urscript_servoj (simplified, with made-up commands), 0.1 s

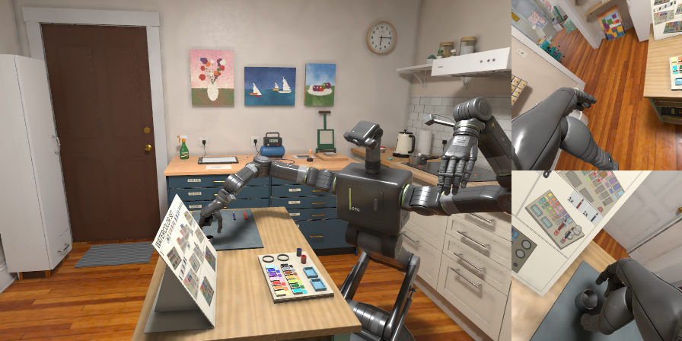R joints 123 62 -114 87 67 -69 67, 603 -463 73, -1 1 -100, 79 -61 -1, 37, tips 15 11 124, 15 83 126, 6 44 74, -10 40 66, -22 40 59. L joints 138 60 -65 95 93 -115 35, 414 341 398, 0 0 -100, -100 0 0, 96, tips 15 12 123, 21 -106 124, 4 -106 125, -13 -107 122, -28 -104 102. Torso joints 165. Base. Camera 1378 493 632, -72 -65 -23, -67 74 0
right: servoj([2.1409, 1.0908, -1.9920, 1.5116, 1.1664, -1.2009, 1.1649])
right: rq_move(157)
right: set_thumb([0.015, 0.011, 0.124])
right: set_index([0.015, 0.083, 0.126])
right: set_middle([0.006, 0.044, 0.074])
right: set_ring([-0.010, 0.040, 0.066])
right: set_little([-0.022, 0.040, 0.059])
left: servoj([2.4166, 1.0552, -1.1308, 1.6615, 1.6211, -2.0144, 0.6191])
left: rq_move(0)
left: set_thumb([0.015, 0.012, 0.123])
left: set_index([0.021, -0.106, 0.124])
left: set_middle([0.004, -0.106, 0.125])
left: set_ring([-0.013, -0.107, 0.122])
left: set_little([-0.028, -0.104, 0.102])
set_torso([0.165])
set_base([0.000, 0.000, 0.0000])

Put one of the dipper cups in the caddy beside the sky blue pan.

right: servoj([2.1193, 1.0983, -1.9920, 1.4902, 1.1561, -1.1714, 1.1525])
right: set_thumb([0.015, 0.012, 0.124])
right: set_little([-0.021, 0.040, 0.058])
set_base([0.000, 0.000, -0.0003])
